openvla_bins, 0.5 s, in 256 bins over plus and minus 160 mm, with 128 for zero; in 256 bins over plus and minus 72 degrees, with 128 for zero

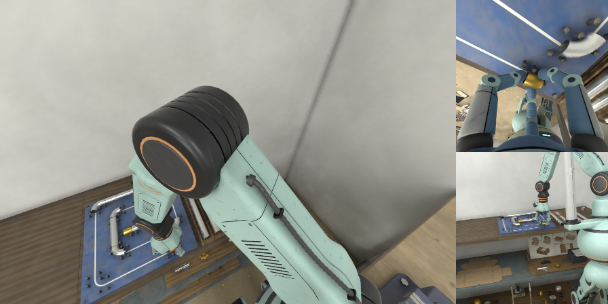R -198 342 641, -1 71 70, 89 -31 33, 24, tips 0 -19 145, 18 10 146, -18 10 146. Base. Camera 1528, 0 -70 -71

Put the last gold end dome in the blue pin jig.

128 130 129 128 128 128 53 128 123 128 136 131 130 120 131 130 128 128 128
